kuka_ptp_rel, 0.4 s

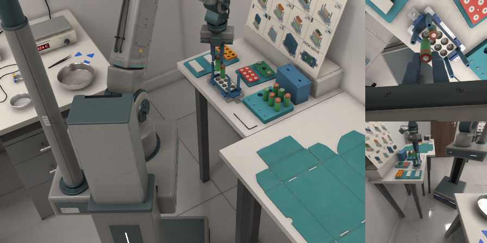R joints 20 29 -18 109 12 44 -34, 455 -267 936, -1 0 -100, -17 -99 0, 17. Torso joints 525. Base. Camera -835 -232 1899, 71 6 -70, 2 -100 -6

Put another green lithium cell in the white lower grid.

PTP_REL {A1 0.19, A2 3.77, A3 0.20, A4 0.87, A5 2.55, A6 -4.33, A7 -2.42}
GRIP(0.4)
